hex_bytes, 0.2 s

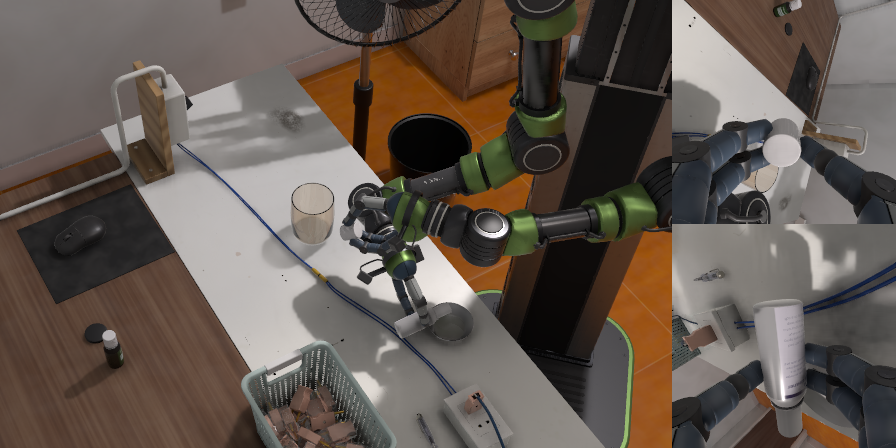R 211 1528 1055, 39 70 -60, -15 69 71, 26, tips 0 -22 144, 12 21 146, -12 21 146. L 75 1305 1084, -78 59 22, -49 -79 37, 16, tips 0 18 144, 12 -17 146, -12 -14 146. Camera 1593, 2 77 64, 100 -3 0

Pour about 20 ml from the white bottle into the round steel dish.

8068017FE8008437B5E9B8008057F480080C807800800800800800800800800800FDF800800800800800800800800800
